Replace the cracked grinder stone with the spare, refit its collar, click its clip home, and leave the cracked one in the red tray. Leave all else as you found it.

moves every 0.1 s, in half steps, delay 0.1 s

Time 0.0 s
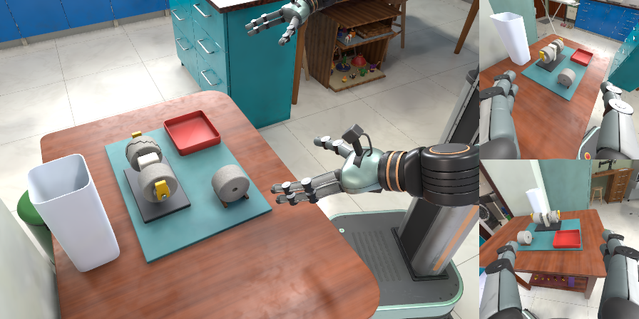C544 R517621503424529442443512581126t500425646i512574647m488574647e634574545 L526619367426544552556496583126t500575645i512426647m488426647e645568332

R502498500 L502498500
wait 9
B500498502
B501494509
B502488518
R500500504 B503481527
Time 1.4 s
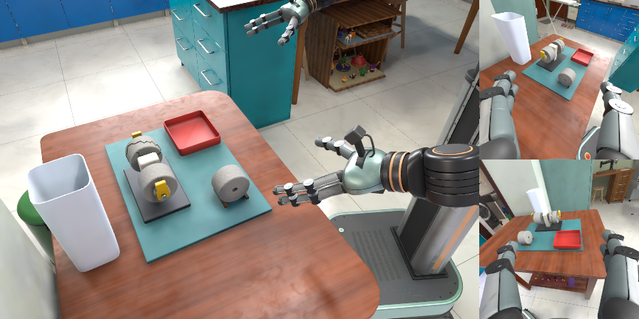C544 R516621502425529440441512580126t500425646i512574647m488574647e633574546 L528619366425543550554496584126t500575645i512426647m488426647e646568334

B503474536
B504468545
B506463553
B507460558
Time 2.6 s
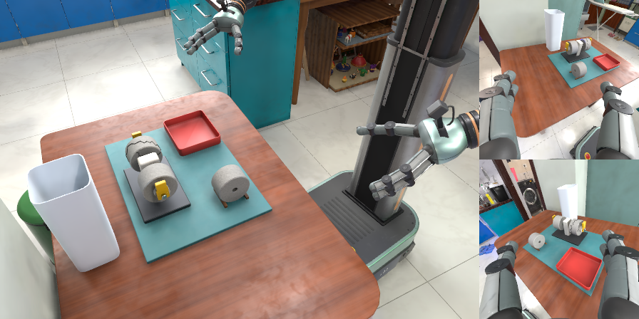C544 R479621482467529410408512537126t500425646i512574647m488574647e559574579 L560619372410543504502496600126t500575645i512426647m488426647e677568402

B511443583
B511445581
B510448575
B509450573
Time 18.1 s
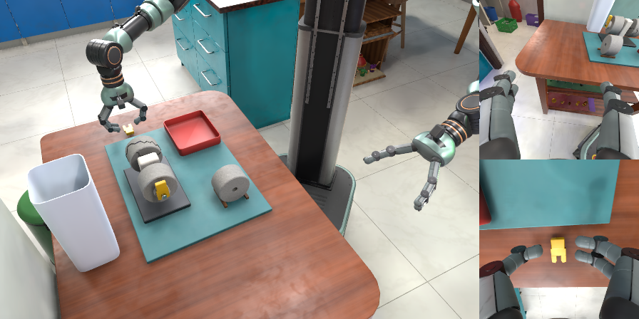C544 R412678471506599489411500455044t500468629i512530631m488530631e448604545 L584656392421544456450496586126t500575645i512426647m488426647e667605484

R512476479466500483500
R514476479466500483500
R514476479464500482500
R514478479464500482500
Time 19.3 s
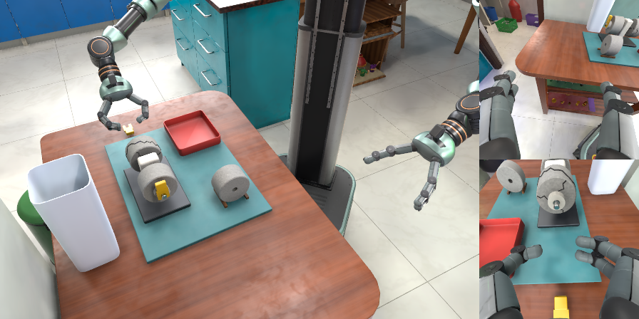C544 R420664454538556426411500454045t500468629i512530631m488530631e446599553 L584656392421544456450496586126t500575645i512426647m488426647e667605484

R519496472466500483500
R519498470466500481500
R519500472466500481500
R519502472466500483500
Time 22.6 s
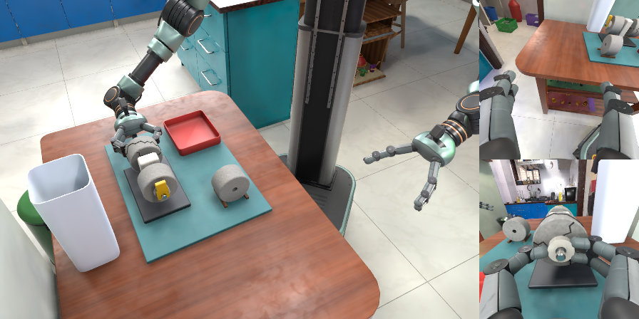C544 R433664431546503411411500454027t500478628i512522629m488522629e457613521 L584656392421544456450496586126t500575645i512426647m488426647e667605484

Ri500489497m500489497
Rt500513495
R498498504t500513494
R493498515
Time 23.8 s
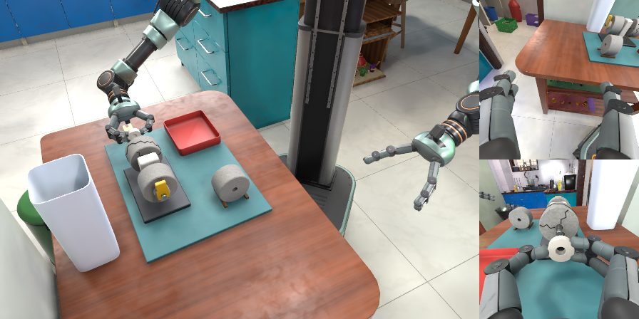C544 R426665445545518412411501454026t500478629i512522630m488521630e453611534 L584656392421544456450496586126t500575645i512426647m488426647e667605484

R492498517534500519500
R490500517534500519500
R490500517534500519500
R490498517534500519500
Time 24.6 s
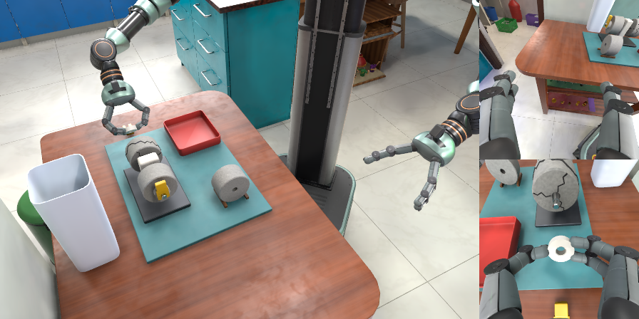C544 R421667452533568435411501455026t500478629i512522630m488521630e447601551 L584656392421544456450496586126t500575645i512426647m488426647e667605484

R493506513536500518500
R495510513534500519500
R497510510534500519500
R497512508534500519500
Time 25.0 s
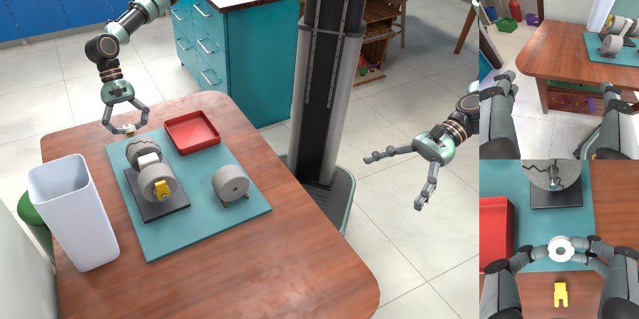C544 R420669455523586455411500455026t500478629i512522630m488521630e446601548 L584656392421544456450496586126t500575645i512426647m488426647e667605484

R497512506536500518500
R497514506536500518500
R497516506536500518500
R497520506534498519500i500489495
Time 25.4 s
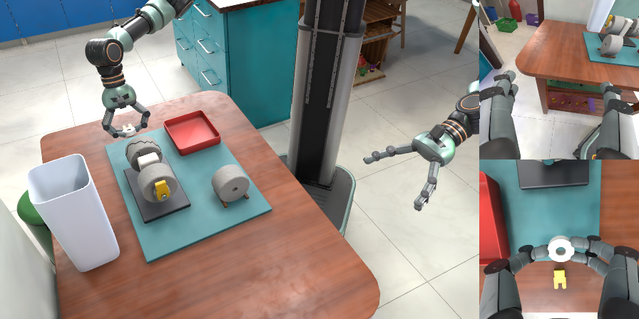C544 R419673457511597479411501455026t500478629i512522630m488521630e450607540 L584656392421544456450496586126t500575645i512426647m488426647e667605484

R499522506534498519500
R500532504525500514500
R500540502513500507500
R500536504504500504500
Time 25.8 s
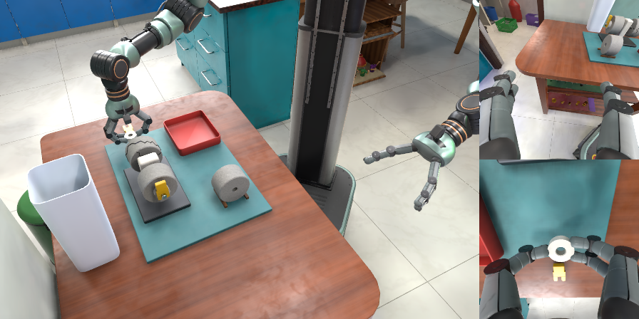C544 R418679458501600499411501455026t500478629i512522630m488521630e457613528 L584656392421544456450496586126t500575645i512426647m488426647e667605484

R498522504t500510495i500491496m500492497
R500508502t500503499i500497499m500497499
Rt500499500i500501500m500501500
Rt500498500i500502500m500502500
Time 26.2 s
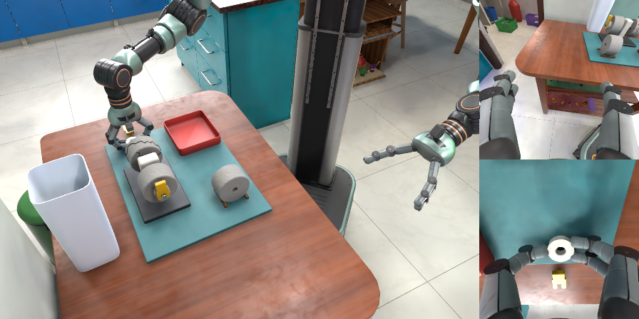C544 R418683458500600500411500455027t500478629i512522630m488522630e459615525 L584656392421544456450496586126t500575645i512426647m488426647e667605484

Rt500497500i500503500m500503500
Rt500496500i500504500m500504500
Rt500493501i500507500m500507500
Ri500505500
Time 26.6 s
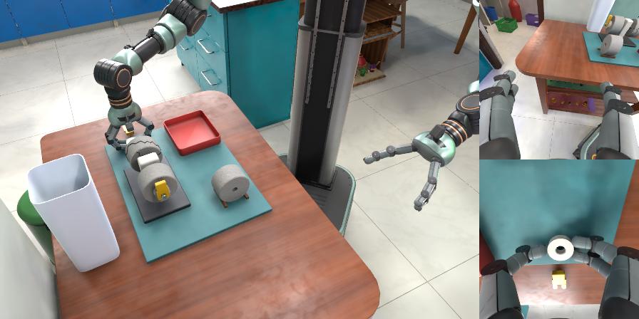C544 R418683458500600500411500455035t500474629i512526630m488525630e459615525 L584656392421544456450496586126t500575645i512426647m488426647e667605484

Rt500496500
Rm500501500
hold
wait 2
R500476502498500500500
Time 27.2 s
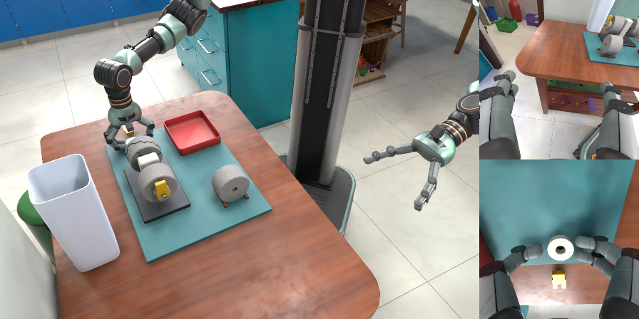C544 R418683458500600500411500455044t500469629i512530630m488530630e459615525 L584656392421544456450496586126t500575645i512426647m488426647e667605484

R502452500496500498500t500498502i500504503m500504503
R503440494487500495500t500494508i500512514m500512514
R507444491481500492500t500490513
R509448489477498490500t500491511
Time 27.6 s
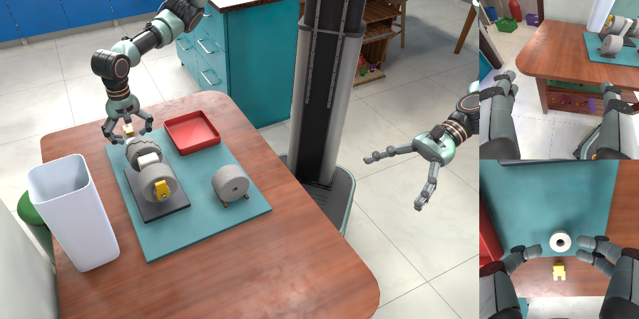C544 R418676457501600496411499455051t500466632i512534635m488534635e456613529 L584656392421544456450496586126t500575645i512426647m488426647e667605484

R509452489477498488500t500494506
R509454487477498488500
R511458485475500488500
R513462485475500488500t500502499
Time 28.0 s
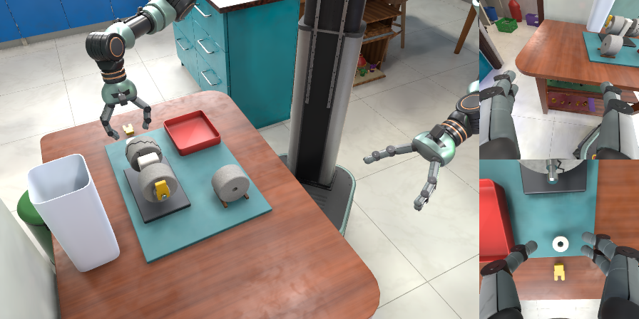C544 R420665454509598480411498454068t500457644i512542644m488542644e450608537 L584656392421544456450496586126t500575645i512426647m488426647e667605484

R513464485473500489500t500497502i500504502m500503502
R512466483471498487500t500489502i500511502m500510502
R512470483471498487500t500489502i500510502m500510502
R516476478471498487500t500493501
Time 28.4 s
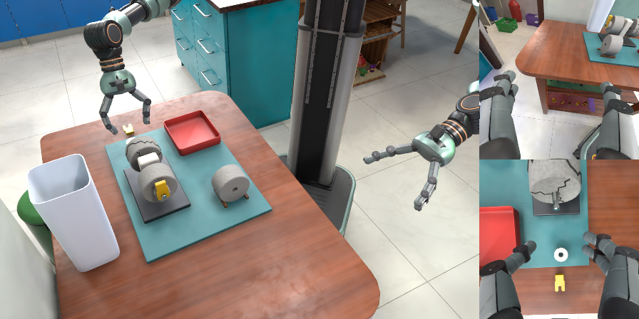C544 R423658450516591462411497454075t500453645i512546646m488546646e445601545 L584656392421544456450496586126t500575645i512426647m488426647e667605484

R518480476469498487500
R518484476466500485500
R518484476466500485500
R516486478471498487500
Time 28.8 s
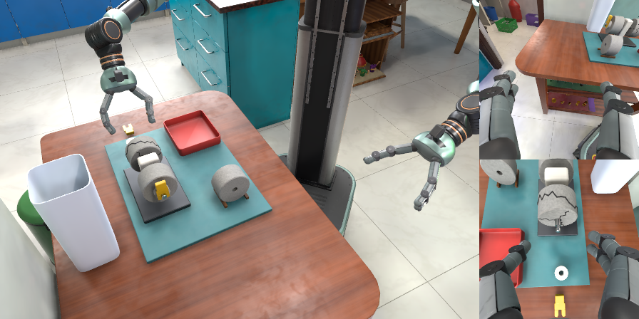C544 R426653444525578443411495454089t500446645i512552647m488552647e443598550 L584656392421544456450496586126t500575645i512426647m488426647e667605484

R514488482475498490500
R509492489483500494500
hold
hold
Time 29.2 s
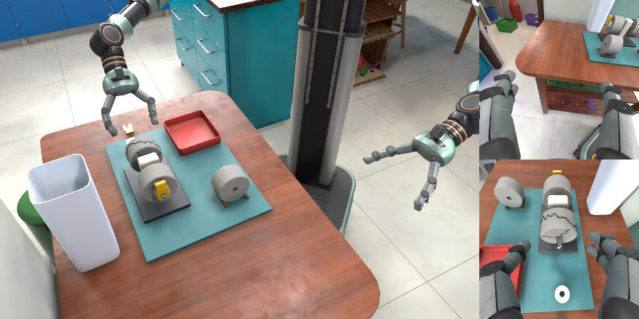C544 R429651440531565430411493455089t500446645i512552647m488552647e444599551 L584656392421544456450496586126t500575645i512426647m488426647e667605484

hold
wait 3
R507510489t500495500i500505500m500505500
R512520477
R515526470
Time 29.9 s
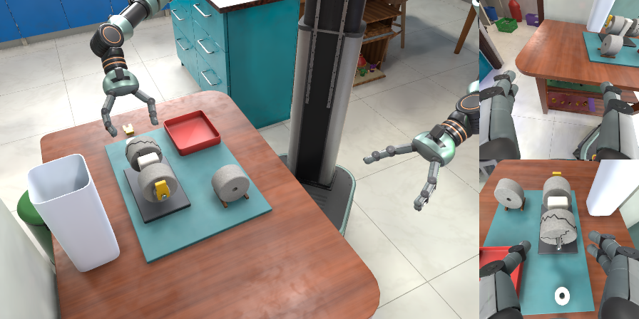C544 R430653438531564430411493455093t500444646i512555647m488555647e447603548 L584656392421544456450496586126t500575645i512426647m488426647e667605484

R515528470
R517530470
R517528470
R515526470
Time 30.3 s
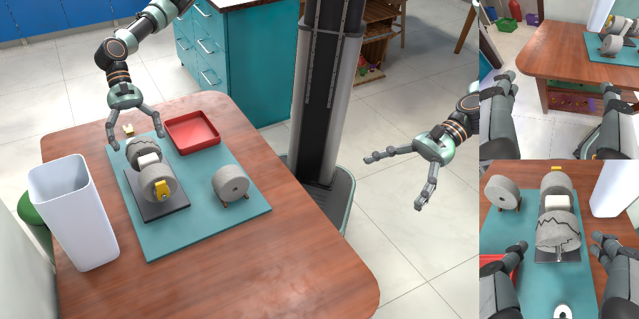C544 R432658432531564430411493455098t500442646i512557647m488557647e452608542 L584656392421544456450496586126t500575645i512426647m488426647e667605484

R513524473
R510514483
hold
R500498502
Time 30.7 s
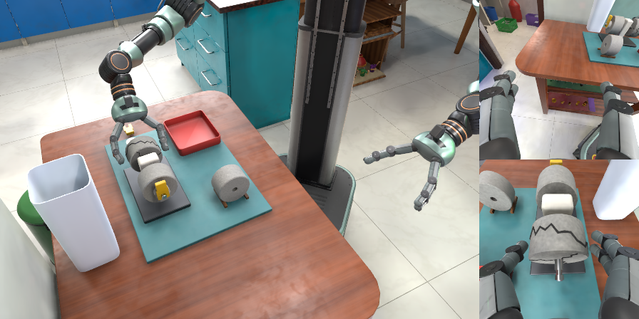C544 R435663427531564430411493455098t500442646i512557647m488557647e456613536 L584656392421544456450496586126t500575645i512426647m488426647e667605484

Rt500507500i500496500m500496500
Rt500515498i500488500m500488500
Ri500488500
Rt500508499i500488496m500488496
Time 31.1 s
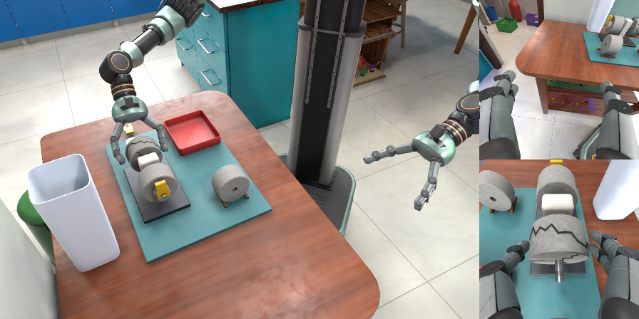C544 R435663427531564430411493455083t500450645i512550647m488550647e456613536 L584656392421544456450496586126t500575645i512426647m488426647e667605484

Rt500496501i500499500m500501500
Rt500506502i500493501m500494501
Rt500519500i500487501m500488501
Rt500525498i500483500m500481499
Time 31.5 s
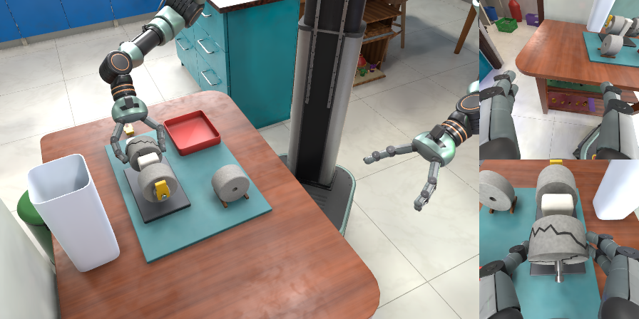C544 R435663426531564430411493455080t500449645i512547646m488547646e456613536 L584656392421544456450496586126t500575645i512426647m488426647e667605484

Rm500483499
Rt500528496i500478498m500477498
Ri500477497m500477497
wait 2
R490498521
R478498542
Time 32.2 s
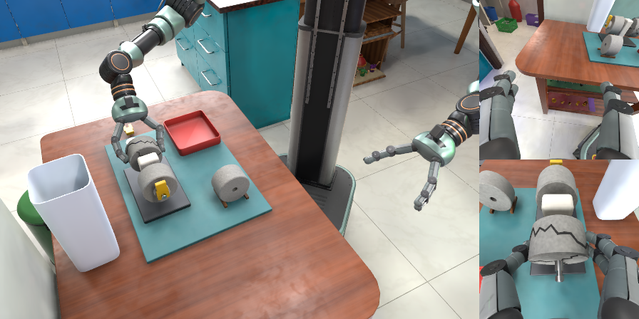C544 R435663427531564430411493455076t500452646i512545646m488545647e456613536 L584656392421544456450496586126t500575645i512426647m488426647e667605484

R470498561
R467498568
R463498572
R467498570
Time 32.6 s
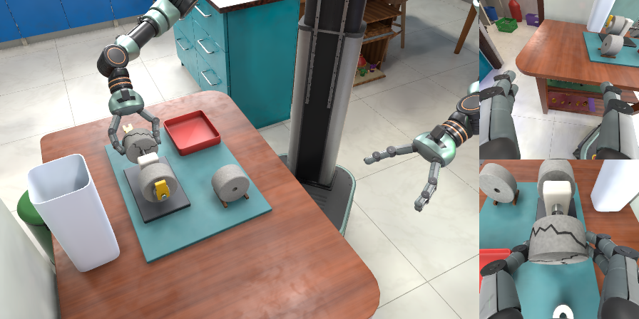C544 R429663438531564430411493455076t500452646i512545646m488545647e450606547 L584656392421544456450496586126t500575645i512426647m488426647e667605484

R481494570502500500500
R503488570502500498500
R542478560501500494500
R576478553503500494500
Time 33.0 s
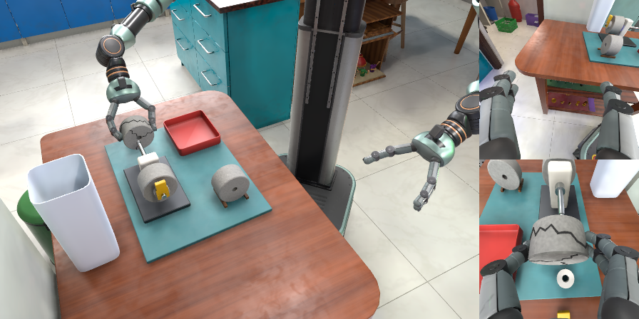C544 R427663452531565430411494455076t500452646i512545646m488545647e445595560 L583656392421544456450496586126t500575645i512426647m488426647e667605484

R595480547503500492500
R597482545505500491500
R593490543505500491500
R584498538503498492500
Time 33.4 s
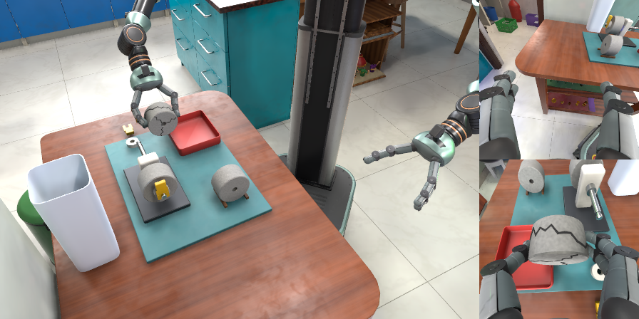C544 R444660461534565432411500455076t500452646i512545646m488545647e443585568 L584656392421544456450496586126t500575645i512426647m488426647e667605484

R567502531501498494500
R551500523502500496500
R527498513
R511496505
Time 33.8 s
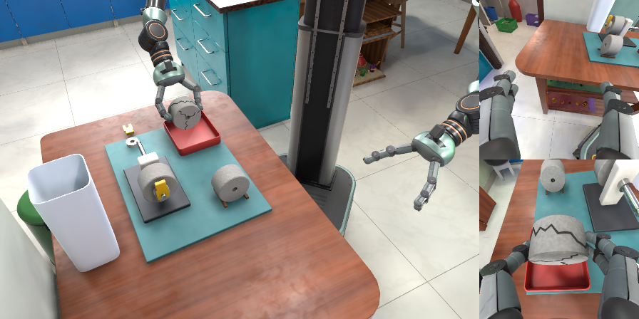C544 R458661467537565433411505455076t500452646i512545646m488545647e444581573 L584656392421544456450496586126t500575645i512426647m488426647e667605484

hold
hold
hold
hold
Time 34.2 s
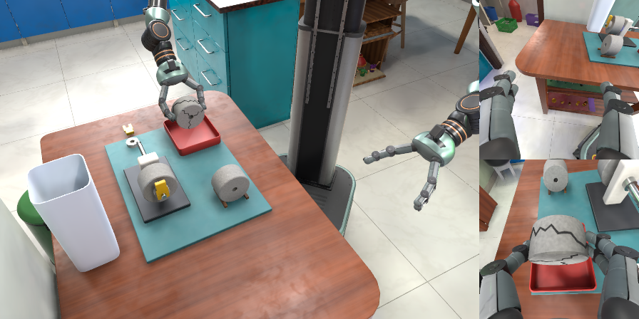C544 R459661467537565434411505455076t500452646i512545646m488545647e444581574 L584656392421544456450496586126t500575645i512426647m488426647e667605484

hold
R504514502498500498500
R506532499
R506540499496500498500
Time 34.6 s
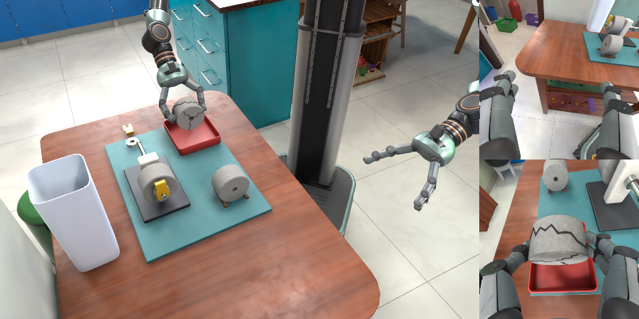C544 R460663467538564433411506455076t500452646i512545646m488545647e446583574 L584656392421544456450496586126t500575645i512426647m488426647e667605484

R506534499
R504526502
R504518500t500521497i500484499m500483498
R502508502t500507500i500494500m500494500
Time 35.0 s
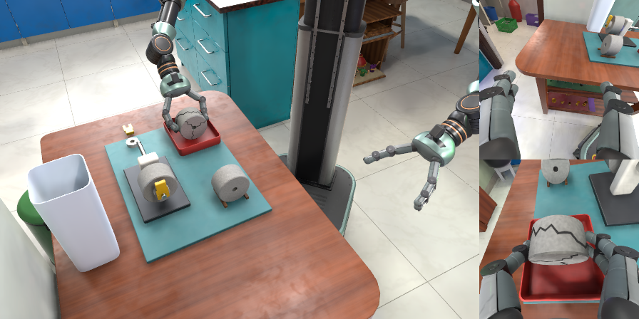C544 R460671467538563432411506455076t500452646i512545646m488545647e456595574 L584656392421544456450496586126t500575645i512426647m488426647e667605484

Rt500499500i500501500m500501500
Rt500498500i500502500m500502500
Rt500497500i500503500m500503500
Rt500496500i500504500m500504500
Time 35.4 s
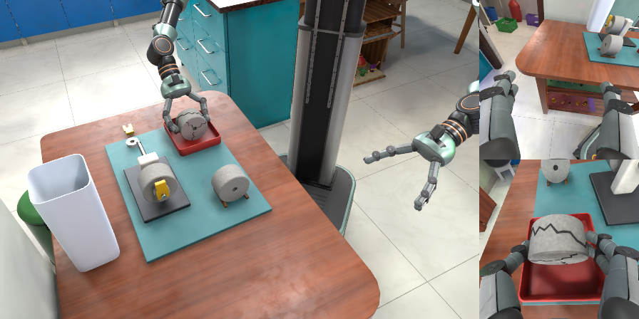C544 R461671467538563432411505455081t500449645i512547646m488547647e457596574 L584656392421544456450496586126t500575645i512426647m488426647e667605484

Rt500493500i500508500m500508500
Rt500494500
Rt500497500i500504500
Rt500501500
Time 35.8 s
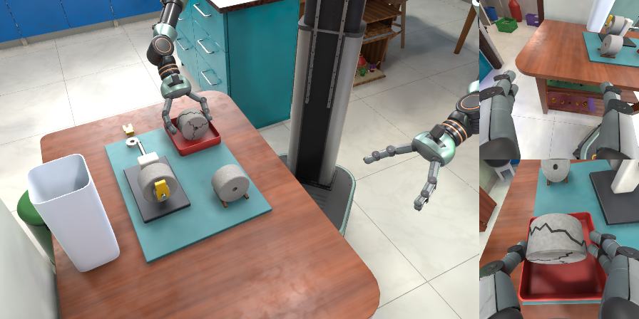C544 R461671467538563432411505455095t500442646i512554647m488554647e457596574 L584656392421544456450496586126t500575645i512426647m488426647e667605484

hold
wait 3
R500478498t500497500i500503500m500503500
R501456494
R507436485t500498500m500502500
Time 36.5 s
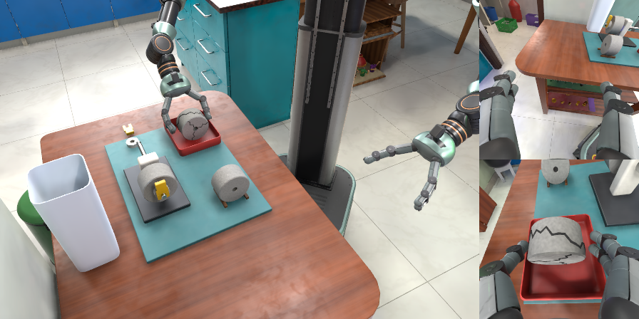C544 R461667466538563432411505455097t500442646i512556647m488557647e453592574 L584656392421544456450496586126t500575645i512426647m488426647e667605484

R516430474498500498500
R527446449498500496500
R537472428497500494500
R542492413497500494500
